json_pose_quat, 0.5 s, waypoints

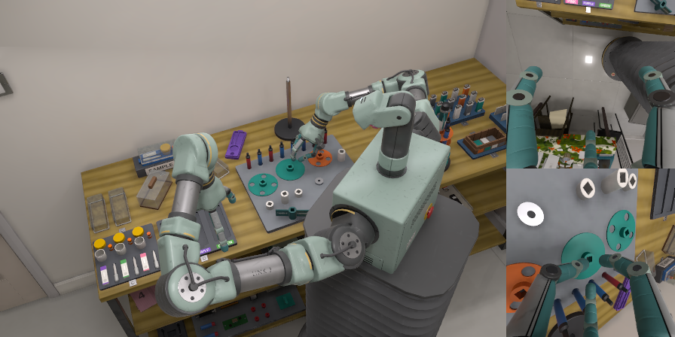R 474 -296 88, 27 46 -85, 90 20 39, 34, tips 0 -11 147, 20 11 147, -36 21 147. L 337 302 464, 0 0 -100, 0 -100 0, 142, tips 0 82 147, 71 -41 147, -71 -41 147. Base. Camera -240 797 1429, 45 -52 -73, -81 -58 -8
{"right": {"position": [0.474, -0.296, 0.088], "rotation": [0.030, -0.571, -0.774, -0.273], "gripper": 0.034, "thumb": [0.000, -0.011, 0.147], "index": [0.020, 0.011, 0.147], "middle": [-0.036, 0.021, 0.147]}, "left": {"position": [0.337, 0.302, 0.464], "rotation": [0.000, 1.000, 0.000, 0.000], "gripper": 0.142, "thumb": [0.000, 0.082, 0.147], "index": [0.071, -0.041, 0.147], "middle": [-0.071, -0.041, 0.147]}, "base": [0.000, 0.000, 0.000]}

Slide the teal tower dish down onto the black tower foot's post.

{"right": {"position": [0.492, -0.271, 0.041], "rotation": [0.029, -0.571, -0.773, -0.273], "index": [0.020, 0.012, 0.147]}, "left": {"position": [0.337, 0.302, 0.463]}}
